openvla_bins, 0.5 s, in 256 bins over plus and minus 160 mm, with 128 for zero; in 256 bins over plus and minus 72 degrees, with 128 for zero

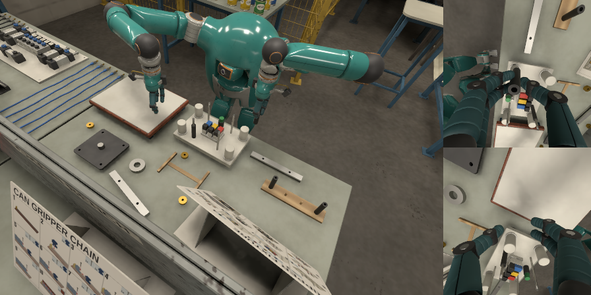R -247 -166 880, -9 61 79, 3 -79 61, 45, tips 0 -31 146, 12 31 147, -12 31 147. L 132 -126 828, -8 62 78, -40 70 -59, 7, tips 0 12 145, 12 -12 146, -12 -12 147. Base. Camera 765, 8 -61 -79

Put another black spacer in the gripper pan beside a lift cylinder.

128 128 128 128 128 128 91 128 128 128 128 128 128 128 128 128 74 96 136 127 135 137 0 128 128 128 128 128 128 128 128 128 128 128 128
